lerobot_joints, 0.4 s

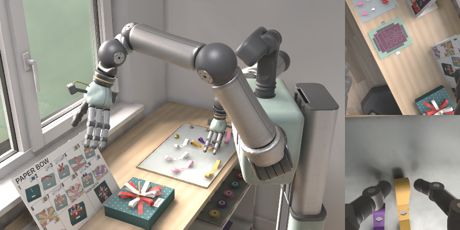R joints 85 126 -117 108 -58 2 5, 132 -595 32, 7 13 -99, 42 89 15, 27, tips 0 -23 145, 23 99 132, 0 22 146, -23 102 130. L joints 155 14 -132 86 -79 37 -94, 589 196 550, 37 23 -90, 52 -85 0, 126, tips 0 76 145, 23 -74 147, 0 -74 147, -23 -74 147. Torso joints 730. Base. Camera 339 1317 1167, 0 -89 -45, -100 0 -1
{"right_j1.pos": 85.1, "right_j2.pos": 126.0, "right_j3.pos": -117.2, "right_j4.pos": 108.2, "right_j5.pos": -58.0, "right_j6.pos": 1.7, "right_j7.pos": 5.1, "right_grip.pos": 22, "right_thumb_x.pos": 0.0, "right_thumb_y.pos": -23.3, "right_thumb_z.pos": 144.8, "right_index_x.pos": 23.0, "right_index_y.pos": 99.1, "right_index_z.pos": 132.2, "right_middle_x.pos": 0.0, "right_middle_y.pos": 21.8, "right_middle_z.pos": 146.4, "right_ring_x.pos": -23.0, "right_ring_y.pos": 101.6, "right_ring_z.pos": 130.1, "left_j1.pos": 154.7, "left_j2.pos": 13.8, "left_j3.pos": -131.6, "left_j4.pos": 85.9, "left_j5.pos": -79.1, "left_j6.pos": 36.7, "left_j7.pos": -94.1, "left_grip.pos": 100, "left_thumb_x.pos": 0.0, "left_thumb_y.pos": 75.7, "left_thumb_z.pos": 144.9, "left_index_x.pos": 23.0, "left_index_y.pos": -74.0, "left_index_z.pos": 146.6, "left_middle_x.pos": 0.0, "left_middle_y.pos": -74.0, "left_middle_z.pos": 146.6, "left_ring_x.pos": -23.0, "left_ring_y.pos": -74.0, "left_ring_z.pos": 146.6, "t1.pos": 730.1, "forward.pos": 0.0, "left.pos": 0.0, "turn_left.pos": 0.0}

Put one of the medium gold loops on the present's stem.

{"right_j1.pos": 85.1, "right_j2.pos": 126.0, "right_j3.pos": -117.2, "right_j4.pos": 108.2, "right_j5.pos": -58.0, "right_j6.pos": 1.7, "right_j7.pos": 5.1, "right_grip.pos": 11, "right_thumb_x.pos": 0.0, "right_thumb_y.pos": -15.9, "right_thumb_z.pos": 144.8, "right_index_x.pos": 23.0, "right_index_y.pos": 102.7, "right_index_z.pos": 128.8, "right_middle_x.pos": 0.0, "right_middle_y.pos": 14.6, "right_middle_z.pos": 146.4, "right_ring_x.pos": -23.0, "right_ring_y.pos": 103.1, "right_ring_z.pos": 129.5, "left_j1.pos": 154.7, "left_j2.pos": 13.7, "left_j3.pos": -131.6, "left_j4.pos": 85.9, "left_j5.pos": -79.1, "left_j6.pos": 36.7, "left_j7.pos": -94.1, "left_grip.pos": 100, "left_thumb_x.pos": 0.0, "left_thumb_y.pos": 75.7, "left_thumb_z.pos": 144.9, "left_index_x.pos": 23.0, "left_index_y.pos": -74.0, "left_index_z.pos": 146.6, "left_middle_x.pos": 0.0, "left_middle_y.pos": -74.0, "left_middle_z.pos": 146.6, "left_ring_x.pos": -23.0, "left_ring_y.pos": -74.0, "left_ring_z.pos": 146.6, "t1.pos": 730.1, "forward.pos": 0.0, "left.pos": 0.0, "turn_left.pos": 0.0}
